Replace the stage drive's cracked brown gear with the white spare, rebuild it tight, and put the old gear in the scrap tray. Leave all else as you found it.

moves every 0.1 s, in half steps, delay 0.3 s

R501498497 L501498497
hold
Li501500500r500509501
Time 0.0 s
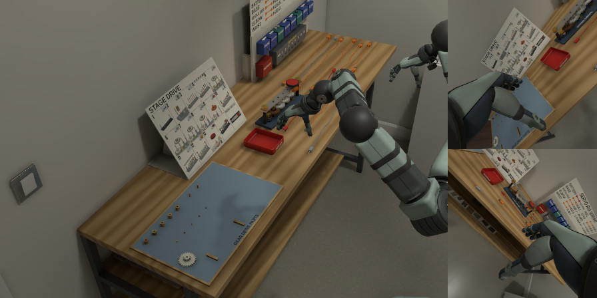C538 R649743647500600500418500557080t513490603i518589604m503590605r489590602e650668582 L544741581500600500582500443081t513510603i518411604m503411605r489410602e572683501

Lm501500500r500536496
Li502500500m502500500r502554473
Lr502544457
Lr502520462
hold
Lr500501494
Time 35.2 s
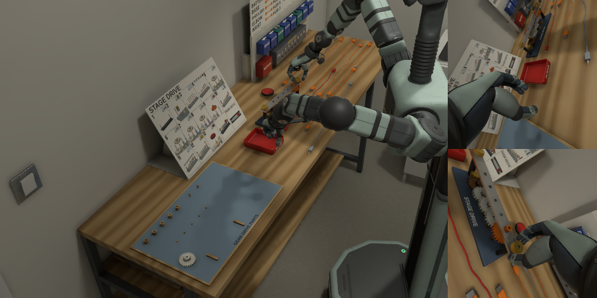C538 R562776720501600500404501529029t513518604i519560605m505560605r492534555e614671686 L528767603499600500535500406036t513485604i520437605m506436605r491466556e562688521

R499498498502604499500
R499498498503604501500
R500498500503608501500
R502498499500606500500
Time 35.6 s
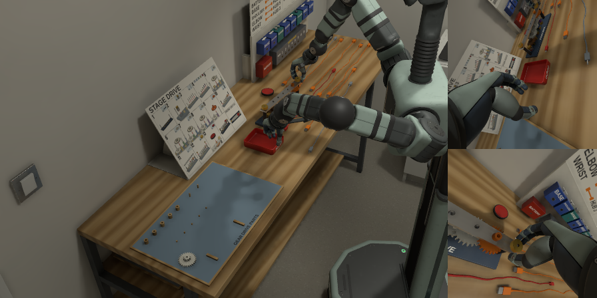C538 R562776720501600499451501587029t513518604i519560605m505560605r492534555e599668671 L528767603499600500535500406036t513485604i520437605m506436605r491466556e562687521

R501498497500608500500
R501498497500606500500
R502500499500604500500
R502500499500604500500
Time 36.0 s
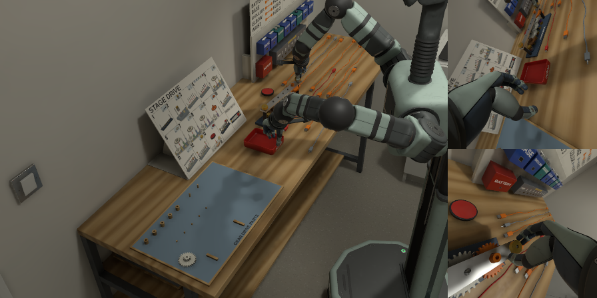C538 R562776721501600500527500596029t513518604i519560605m505560605r492534555e587675662 L528767603499600500535500406036t513485604i520437605m506436605r491466556e562687521

R503498496500604500500
R503498496500604500500
R503500496498604501500
R503500496498604501500e496576544
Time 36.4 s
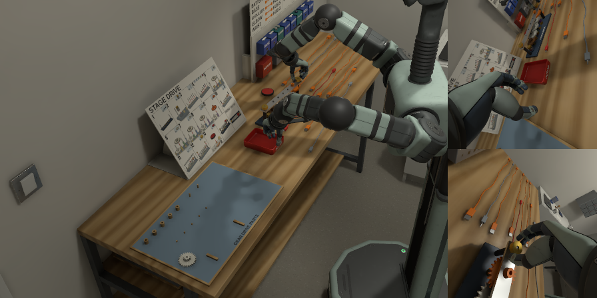C538 R562776721500600500587500549029t513518604i519560605m505560605r492534555e579687666 L528767603499600500535500406036t513485604i520437605m506436605r491466556e562687521

R503498496500604500500
R504496498500604500500e522550556
R504496498498600501500e538522562
R504496498498564501500
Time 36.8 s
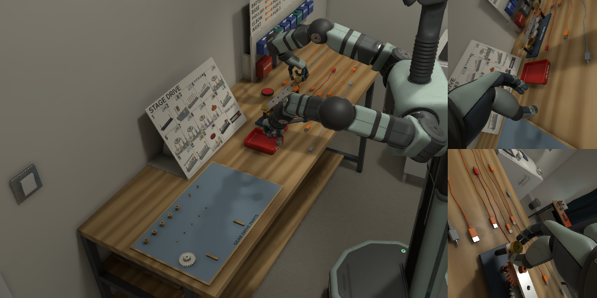C538 R561776720499600500596501473029t513518604i519560605m505560605r492534555e576703674 L528767603499600500535500406036t513485604i520437605m506436605r491466556e562687521

R503496496498524501500
hold
hold
hold
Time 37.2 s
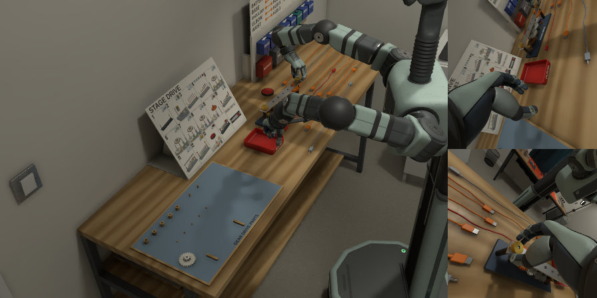C538 R562776721500600500559500419029t513518604i519560605m505560605r492534555e582708685 L528767603499600500535500406036t513485604i520437605m506436605r491466556e562687521

hold
R505498497t500503500i500497500m500497500
Rt500505500i500495500m500495500
R503498496503498501500
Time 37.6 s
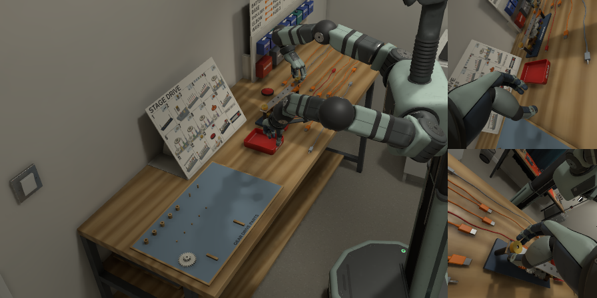C538 R561776720500600500557500418029t513518604i519560605m505560605r492534555e582709685 L528767603499600500535500406036t513485604i520437605m506436605r491466556e562687521

Rt500504500i500495500m500495500
R502498495500498500500t500499500i500495500m500500501
R503498496i500497500
R503498496500498500500t500508498i500497499m500497498
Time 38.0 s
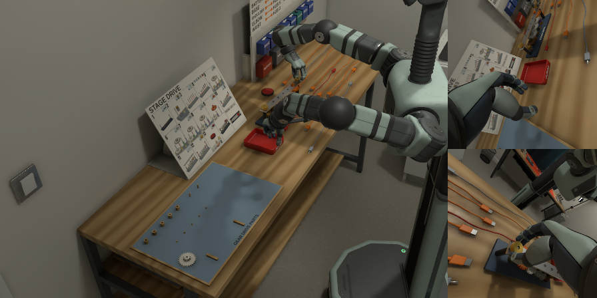C538 R562776721499600500558500418022t513522604i519556605m505556605r492534555e582708685 L528767603499600500535500406036t513485604i520437605m506436605r491466556e562687521

R501498497500490500500t501515496i499495498m500493497r500500498
R501498497500454500500t500510498i500496498m500496498
R503498496500416500500t500510498i499495498m500495498r500500497
R503496496501398502500t500511497i499494498m500494498
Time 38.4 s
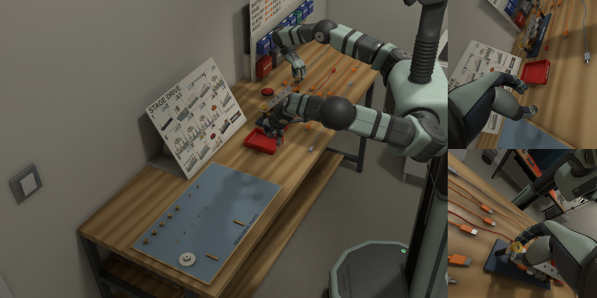C538 R562776720500600500559500419020t513521604i520554606m505555606r492534555e582708685 L528767603499600500535500406036t513485604i520437605m506436605r491466556e562687521

R503496496501396502500t500513496i499493498m499493498r500500498
R503498496500394500500t500515495i499492497m499493497r500500498
R503498496502394499500t499517494i499491497m499492497r500500498
R503496496502396499500t499518494r500500498
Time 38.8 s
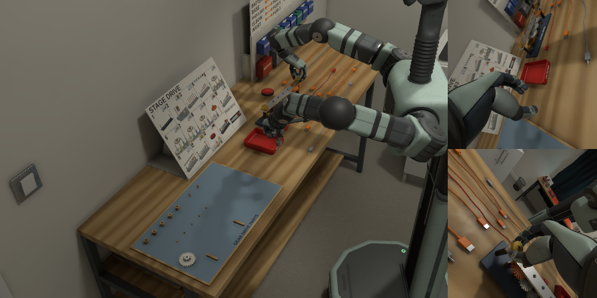C538 R561776721499600500591500459018t514523604i520554605m506554605r492534552e578702677 L528767603499600500535500406036t513485604i520437605m506436605r491466556e562687521

R505496496500396500500m500492497r500501498
R505496496500396500500r500501498e513446447
R505496497501394502500
R505496497501396502500
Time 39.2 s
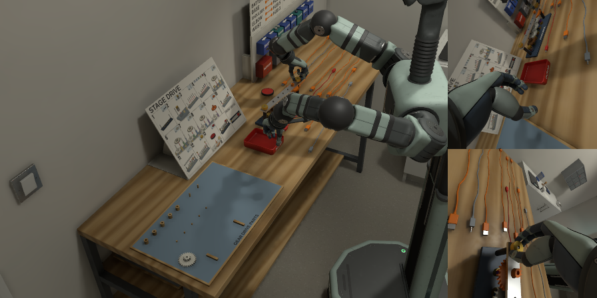C538 R561776721500600500593500536017t515524604i520553605m504554605r492534550e577689664 L528767603499600500535500406036t513485604i520437605m506436605r491466556e562687521

R505498497500396500500t498518494r500501499
R505498497500394500500
R505496497500394500500
R505498497500394500500
